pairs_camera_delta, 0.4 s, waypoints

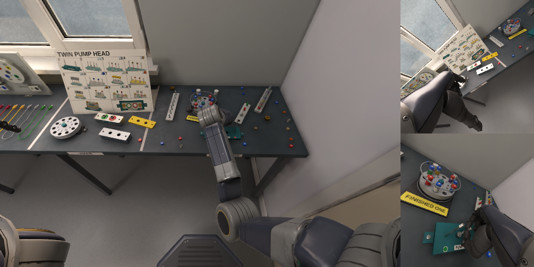R 87 -31 765, 5 54 84, 49 -75 45, 0, tips 18 37 106, 19 52 108, 6 45 67, -10 41 59, -22 40 54. L -468 34 384, 0 62 79, 0 79 -62, 72, tips 15 12 123, 15 -106 124, 6 -44 75, -10 -40 66, -21 -39 60. Base. Head 0 52. Camera 636, 0 -62 -79

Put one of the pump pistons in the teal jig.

R: position x=+0 y=+4 z=+5 rotation rx=-0.1 ry=+0.0 rz=+0.0 thumb thumb_x=+1 thumb_y=+3 thumb_z=-1 index index_x=+0 index_y=-2 index_z=-1 middle middle_x=+0 middle_y=+0 middle_z=+0 ring ring_x=+0 ring_y=-1 ring_z=+1 little little_x=+1 little_y=+0 little_z=+1 | L: position x=+0 y=+0 z=+0 grip=-1 thumb thumb_x=+0 thumb_y=+0 thumb_z=+0 index index_x=+0 index_y=+0 index_z=+0 middle middle_x=+0 middle_y=+1 middle_z=+0 ring ring_x=+0 ring_y=+0 ring_z=+0 little little_x=+0 little_y=+0 little_z=+0 | base forward=+0 left=+0 turn_left=+0.0
